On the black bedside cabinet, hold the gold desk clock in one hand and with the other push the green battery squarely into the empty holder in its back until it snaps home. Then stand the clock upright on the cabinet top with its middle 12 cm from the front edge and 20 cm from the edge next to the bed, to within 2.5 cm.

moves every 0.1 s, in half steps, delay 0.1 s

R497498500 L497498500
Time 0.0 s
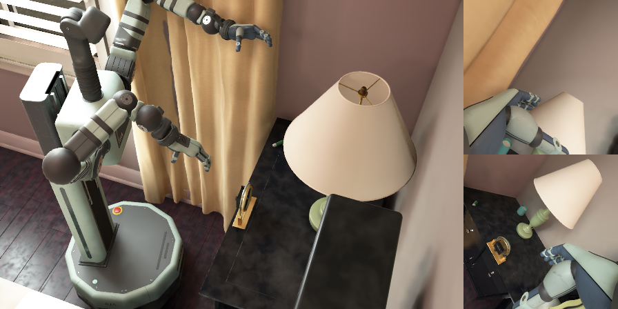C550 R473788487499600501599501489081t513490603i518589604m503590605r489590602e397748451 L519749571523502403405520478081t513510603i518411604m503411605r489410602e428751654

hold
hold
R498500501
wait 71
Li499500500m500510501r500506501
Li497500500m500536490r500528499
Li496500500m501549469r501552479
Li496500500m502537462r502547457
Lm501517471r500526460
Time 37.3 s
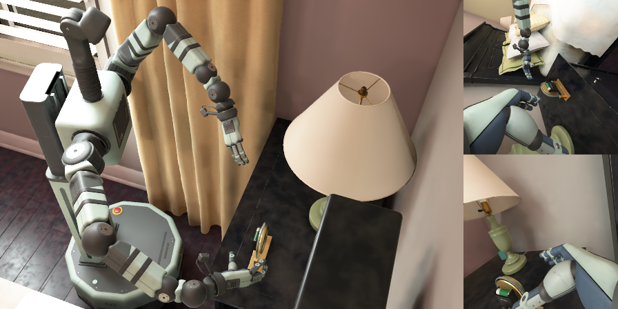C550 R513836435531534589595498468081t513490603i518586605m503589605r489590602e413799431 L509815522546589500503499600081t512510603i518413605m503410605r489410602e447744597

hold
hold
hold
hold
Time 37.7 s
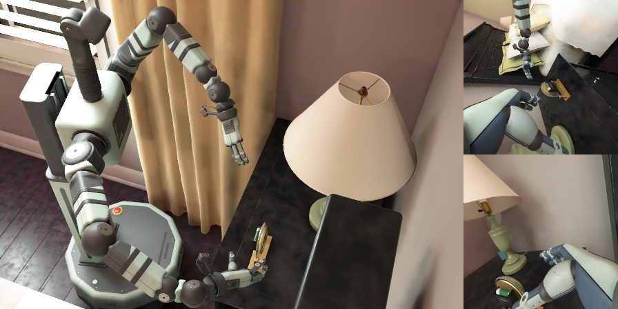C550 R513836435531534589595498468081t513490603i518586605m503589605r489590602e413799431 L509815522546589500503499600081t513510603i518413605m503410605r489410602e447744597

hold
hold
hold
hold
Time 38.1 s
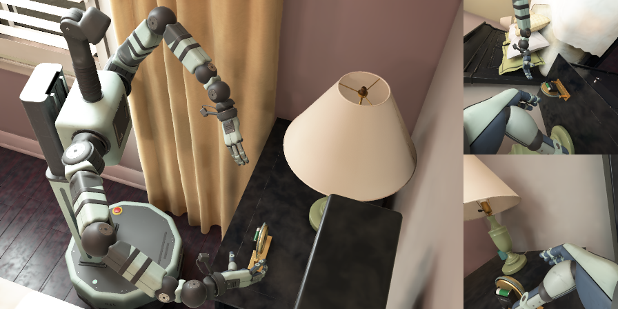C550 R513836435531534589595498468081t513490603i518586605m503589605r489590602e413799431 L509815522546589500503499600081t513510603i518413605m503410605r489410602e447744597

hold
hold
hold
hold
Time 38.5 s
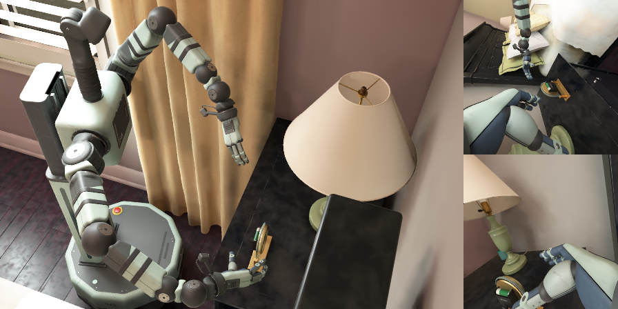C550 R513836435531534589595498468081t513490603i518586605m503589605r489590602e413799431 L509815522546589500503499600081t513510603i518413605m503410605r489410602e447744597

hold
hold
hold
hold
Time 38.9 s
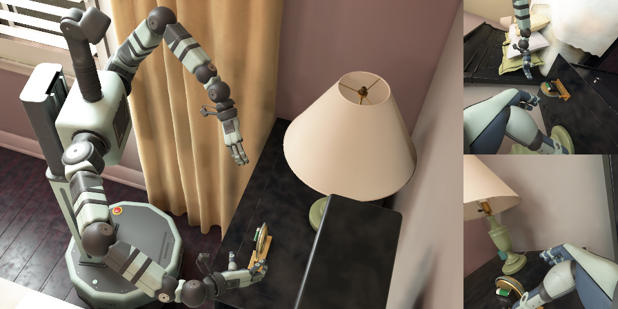C550 R513836435531534589595498468081t513490603i518586605m503589605r489590602e413799431 L509815522546589500503499600081t513510603i518413605m503410605r489410602e447744597

hold
hold
hold
hold
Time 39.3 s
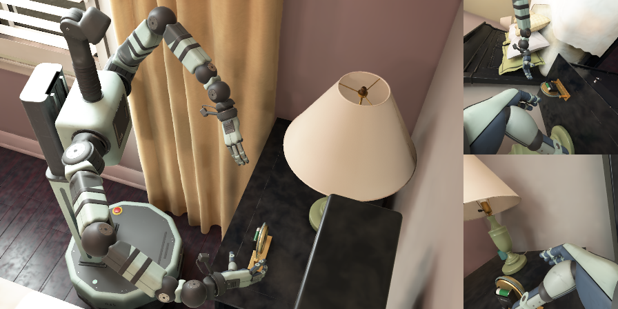C550 R513836435531534589595498468081t513490603i518586605m503589605r489590602e413799431 L509815522546589500503499600081t513510603i518413605m503410605r489410602e447744597

hold
hold
hold
hold
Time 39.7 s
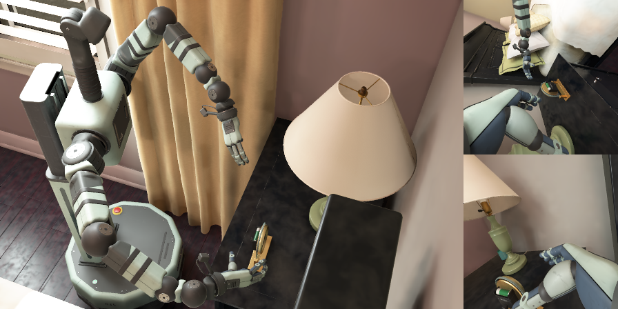C550 R513836435531534589595498468081t513490603i518586605m503589605r489590602e413799431 L509815522546589500503499600081t513510603i518413605m503410605r489410602e447744597

hold
hold
hold
hold
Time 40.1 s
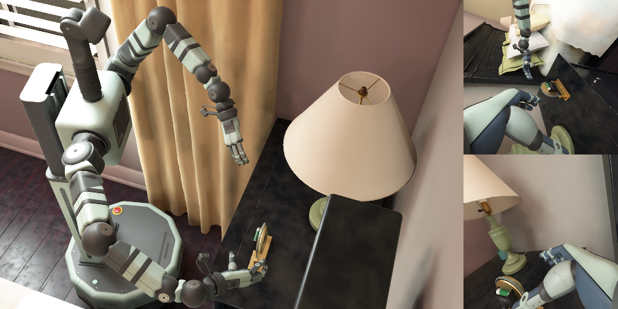C550 R513836435531534589595498468081t513490603i518586605m503589605r489590602e413799431 L509815522546589500503499600081t513510603i518413605m503410605r489410602e447744597

hold
hold
hold
hold
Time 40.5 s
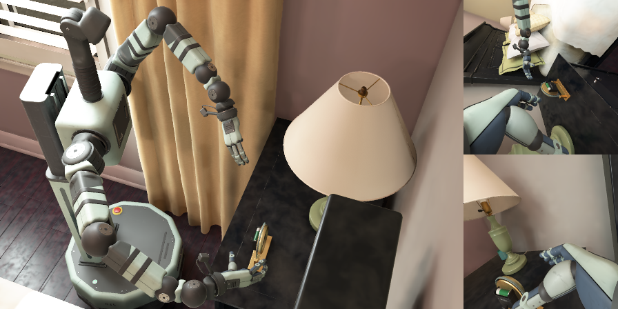C550 R513836435531534589595498468081t513490603i518586605m503589605r489590602e413799431 L509815522546589500503499600081t513510603i518413605m503410605r489410602e447744597

hold
hold
hold
hold
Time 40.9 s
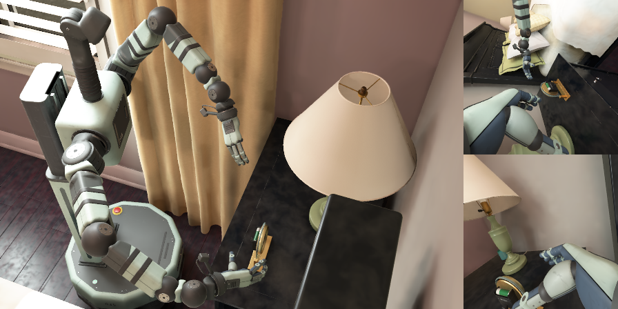C550 R513836435531534589595498468081t513490603i518586605m503589605r489590602e413799431 L509815522546589500503499600081t513510603i518413605m503410605r489410602e447744597

hold
hold
hold
hold
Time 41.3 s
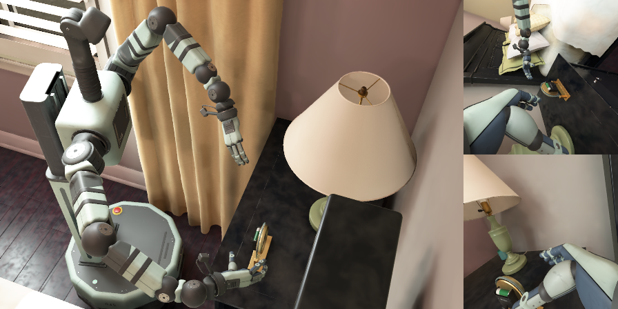C550 R513836435531534589595498468081t513490603i518586605m503589605r489590602e413799431 L509815522546589500503499600081t513510603i518413605m503410605r489410602e447744597

hold
hold
hold
hold
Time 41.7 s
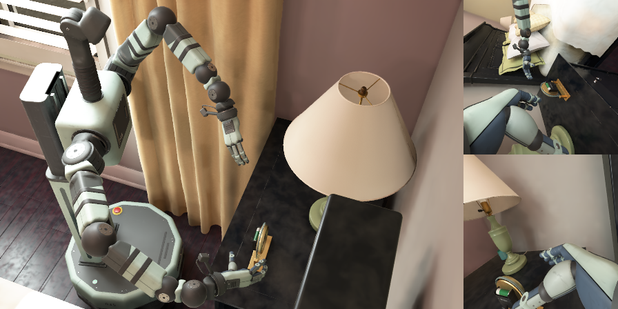C550 R513836435531534589595498468081t513490603i518586605m503589605r489590602e413799431 L509815522546589500503499600081t513510603i518413605m503410605r489410602e447744597

hold
hold
hold
hold
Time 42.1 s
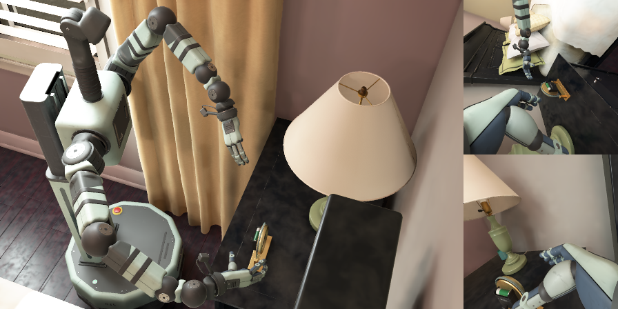C550 R513836435531534589595498468081t513490603i518586605m503589605r489590602e413799431 L509815522546589500503499600081t513510603i518413605m503410605r489410602e447744597

done
